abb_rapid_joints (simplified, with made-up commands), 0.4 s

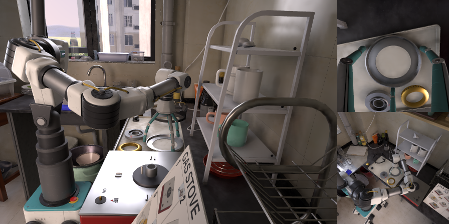R joints 75 38 -70 93 -107 97 4, 561 -120 16, 0 0 -100, -68 -73 0, 175, tips 0 -96 200, 83 48 200, -83 48 200. Torso joints 259. Base. Camera 511 -1002 465, 6 94 -32, 100 -6 3
MoveAbsJ [74.9,37.7,-69.7,92.6,-107.4,96.9,3.7], v10, fine, tool0;
g_MoveTo 174.9;
Set_thumb [0.0,-96.2,199.6];
Set_index [83.2,48.0,199.6];
Set_middle [-83.2,48.0,199.6];
Set_torso [259.0];
Set_base [0.0,0.0,0.0];

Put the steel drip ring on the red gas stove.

g_MoveTo 147.4;
Set_thumb [0.0,-58.6,203.9];
Set_index [38.9,22.3,204.9];
Set_middle [-38.9,22.3,204.9];
Set_base [0.0,-0.1,0.0];
